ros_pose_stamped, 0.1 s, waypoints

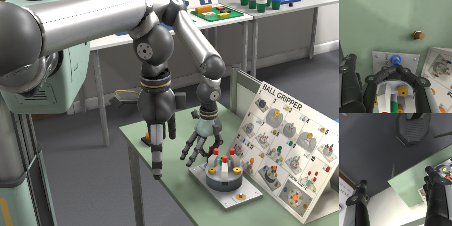R 360 -303 396, 0 0 -100, 0 100 0, 126, tips 0 -75 145, 23 74 147, 0 74 147, -23 74 147. L 477 189 68, 0 0 -100, 88 48 0, 0, tips 0 9 145, 23 -89 140, 0 -4 144, -23 -90 139. Base. Camera 440 -1092 897, -6 88 -46, 100 5 -4
right_pose: {position: {x: 0.3600, y: -0.3032, z: 0.3957}, orientation: {x: 0.000, y: -1.000, z: -0.001, w: 0.001}}
right_gripper: {position: 0.1261}
right_thumb: {thumb_x: 0.0000, thumb_y: -0.0753, thumb_z: 0.1451}
right_index: {index_x: 0.0230, index_y: 0.0737, index_z: 0.1467}
right_middle: {middle_x: 0.0000, middle_y: 0.0737, middle_z: 0.1467}
right_ring: {ring_x: -0.0230, ring_y: 0.0736, ring_z: 0.1467}
left_pose: {position: {x: 0.4765, y: 0.1894, z: 0.0681}, orientation: {x: -0.509, y: -0.861, z: -0.001, w: 0.001}}
left_gripper: {position: 0.0000}
left_thumb: {thumb_x: 0.0000, thumb_y: 0.0092, thumb_z: 0.1448}
left_index: {index_x: 0.0230, index_y: -0.0889, index_z: 0.1396}
left_middle: {middle_x: 0.0000, middle_y: -0.0036, middle_z: 0.1444}
left_ring: {ring_x: -0.0230, ring_y: -0.0901, ring_z: 0.1393}
base: {forward: 0.0000, left: 0.0000, turn_left: 0.000}

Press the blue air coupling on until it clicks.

right_pose: {position: {x: 0.3611, y: -0.3024, z: 0.3959}, orientation: {x: 0.000, y: -1.000, z: 0.000, w: 0.001}}
right_index: {index_x: 0.0230, index_y: 0.0736, index_z: 0.1468}
left_pose: {position: {x: 0.4744, y: 0.1894, z: 0.0589}, orientation: {x: -0.509, y: -0.861, z: 0.002, w: 0.003}}
left_thumb: {thumb_x: 0.0000, thumb_y: -0.0017, thumb_z: 0.1399}
left_index: {index_x: 0.0230, index_y: -0.0788, index_z: 0.1447}
left_middle: {middle_x: 0.0000, middle_y: 0.0103, middle_z: 0.1385}
left_ring: {ring_x: -0.0230, ring_y: -0.0891, ring_z: 0.1393}
base: {forward: -0.0003, left: 0.0002, turn_left: 0.000}
